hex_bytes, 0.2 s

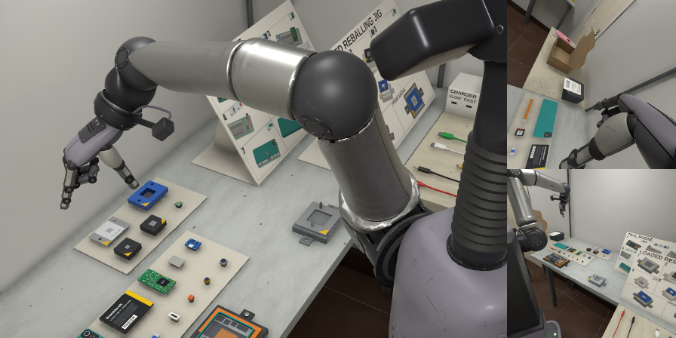R -252 556 679, 0 100 0, -92 0 -39, 61, tips 13 -11 103, 13 89 104, 5 37 63, -8 33 57. Base. Camera 900, -3 61 79, 100 6 0

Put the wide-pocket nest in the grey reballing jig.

79D7D08398537D58713EC800800800800800800800800800800800800800800800
